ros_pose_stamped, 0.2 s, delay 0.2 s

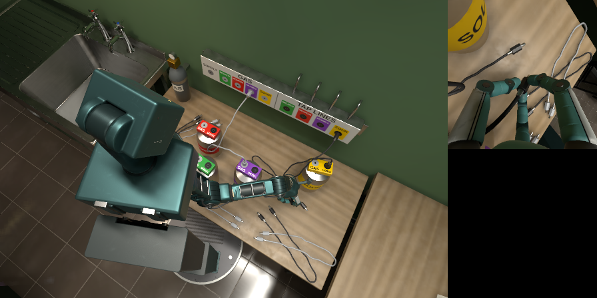R 181 -436 96, -25 -33 -91, -94 29 16, 14, tips 0 -12 149, 17 10 151, -12 7 150. Base. Camera -132 -202 1293, 40 8 -91, 15 -99 -2
pose: {position: {x: 0.1815, y: -0.4356, z: 0.0962}, orientation: {x: 0.595, y: -0.775, z: 0.055, w: 0.205}}
gripper: {position: 0.0139}
thumb: {thumb_x: 0.0000, thumb_y: -0.0122, thumb_z: 0.1493}
index: {index_x: 0.0166, index_y: 0.0096, index_z: 0.1514}
middle: {middle_x: -0.0124, middle_y: 0.0072, middle_z: 0.1499}
base: {forward: 0.0000, left: 0.0000, turn_left: 0.000}

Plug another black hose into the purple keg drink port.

pose: {position: {x: 0.2154, y: -0.3606, z: 0.1881}, orientation: {x: 0.570, y: -0.820, z: 0.049, w: 0.026}}
gripper: {position: 0.0448}
thumb: {thumb_x: 0.0000, thumb_y: 0.0228, thumb_z: 0.1213}
index: {index_x: -0.0294, index_y: -0.0164, index_z: 0.0994}
middle: {middle_x: 0.0316, middle_y: -0.0168, middle_z: 0.1019}
base: {forward: 0.0001, left: 0.0000, turn_left: 0.000}
